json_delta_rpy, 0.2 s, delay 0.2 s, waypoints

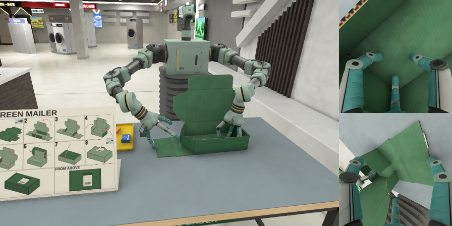R 569 -226 70, 1 70 -72, -87 -35 -35, 142, tips 0 -82 146, 71 41 146, -71 41 147. L 566 85 22, -3 -19 -98, -13 -97 19, 68, tips 0 42 146, 36 -21 146, -36 -22 146. Base. Camera 1437 -387 553, -90 18 -39, 19 98 2

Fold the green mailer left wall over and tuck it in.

{"right": {"position": {"x": 0.9, "y": 16.4, "z": -4.0}, "rotation": {"roll": 0.9, "pitch": 0.2, "yaw": -0.2}, "thumb": {"thumb_x": 0.0, "thumb_y": 0.3, "thumb_z": 0.1}, "index": {"index_x": -0.6, "index_y": -0.1, "index_z": 0.8}, "middle": {"middle_x": -0.2, "middle_y": 0.2, "middle_z": 0.2}}, "left": {"position": {"x": -0.3, "y": 0.4, "z": -16.7}, "rotation": {"roll": -1.0, "pitch": 0.3, "yaw": -0.3}, "grip": 0.52, "thumb": {"thumb_x": 0.0, "thumb_y": 0.1, "thumb_z": 0.0}, "index": {"index_x": 9.3, "index_y": -7.0, "index_z": 1.9}, "middle": {"middle_x": 1.2, "middle_y": -0.9, "middle_z": 1.2}}, "base": {"forward": 0.0, "left": 0.1, "turn_left": 0.0}}
